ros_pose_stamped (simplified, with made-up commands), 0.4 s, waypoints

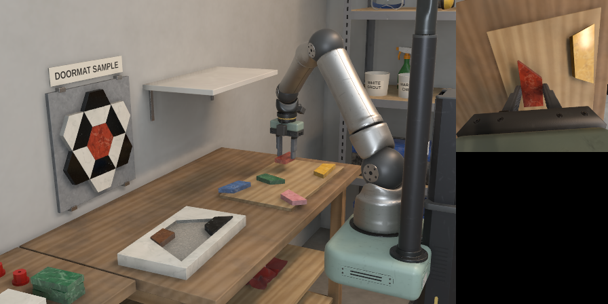R 461 -331 922, 1 -1 -100, -99 12 -1, 44. Camera -307 1464 1490, 47 -84 -28, -88 -48 -2
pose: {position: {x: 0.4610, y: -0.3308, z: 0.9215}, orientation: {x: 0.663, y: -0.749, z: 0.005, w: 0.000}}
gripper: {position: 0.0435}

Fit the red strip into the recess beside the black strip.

pose: {position: {x: 0.4512, y: -0.1907, z: 0.9429}, orientation: {x: 0.677, y: -0.736, z: 0.000, w: -0.003}}
gripper: {position: 0.0335}
